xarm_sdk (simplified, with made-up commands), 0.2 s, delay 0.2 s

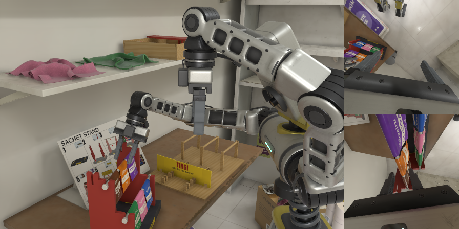R 571 -96 289, 27 37 -89, -96 18 -22, 38. L 339 219 542, 0 0 -100, 0 100 0, 110. Base. Camera 374 902 774, 3 -95 -31, -100 -4 1
right.set_servo_cartesian([571.4, -96.5, 289.0, -166.0, 23.5, -94.9])
right.set_gripper_position(293)
left.set_servo_cartesian([339.1, 218.8, 542.5, -180.0, 0.0, -180.0])
left.set_gripper_position(850)
base.move(0.0, 0.0, 0.0)

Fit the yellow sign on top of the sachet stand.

right.set_servo_cartesian([522.5, -92.6, 283.7, -158.0, 37.6, -91.8])
left.set_servo_cartesian([339.1, 218.6, 542.5, -180.0, 0.0, -180.0])
base.move(-0.2, 0.0, 0.0)
